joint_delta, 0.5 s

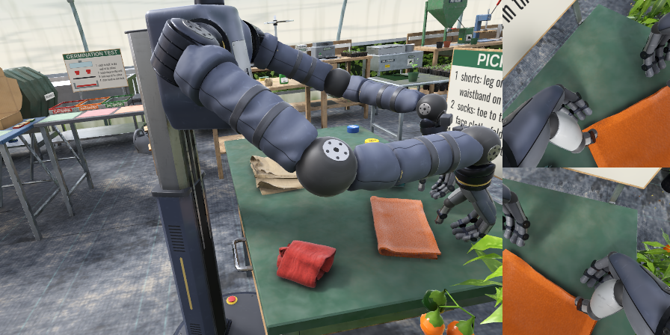R joints 54 23 -59 65 61 -73 36, 593 -108 875, -47 24 -85, 88 9 -46, 25, tips 15 27 124, 21 66 125, 4 67 125, -13 67 121, -27 69 109. L joints 60 19 -72 64 67 -67 43, 590 53 876, -47 -24 -85, -88 9 47, 24, tips 15 -27 124, 21 -67 125, 4 -67 125, -13 -67 122, -28 -69 109. Torso joints 785. Base. Camera 339 -830 1317, -24 89 -38, 97 22 -9

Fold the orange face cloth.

R502574485647440529561499t500499500i500501500m500500500r500500500l500500500 L521569476643419521577499t500501500i500500500m500499500r500500500 B500500500
